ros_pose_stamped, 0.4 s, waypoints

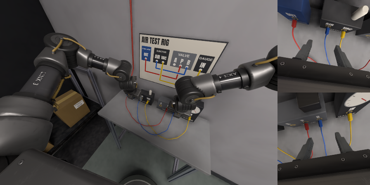R 527 -103 110, 42 -8 -91, -20 -98 -1, 60. L 588 174 110, 41 -9 -91, -22 -98 0, 61. Base. Camera 131 23 591, 72 21 -67, 28 -96 0
right_pose: {position: {x: 0.5271, y: -0.1033, z: 0.1100}, orientation: {x: 0.971, y: -0.098, z: 0.217, w: 0.017}}
right_gripper: {position: 0.0603}
left_pose: {position: {x: 0.5875, y: 0.1739, z: 0.1104}, orientation: {x: 0.971, y: -0.109, z: 0.214, w: 0.024}}
left_gripper: {position: 0.0609}
base: {forward: 0.0000, left: 0.0000, turn_left: 0.000}

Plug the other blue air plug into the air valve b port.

right_pose: {position: {x: 0.4660, y: -0.1058, z: 0.1588}, orientation: {x: 0.972, y: -0.098, z: 0.213, w: 0.018}}
right_gripper: {position: 0.0723}
left_pose: {position: {x: 0.5325, y: 0.2022, z: 0.1581}, orientation: {x: 0.970, y: -0.109, z: 0.214, w: 0.024}}
left_gripper: {position: 0.0729}
base: {forward: 0.0002, left: 0.0000, turn_left: 0.000}
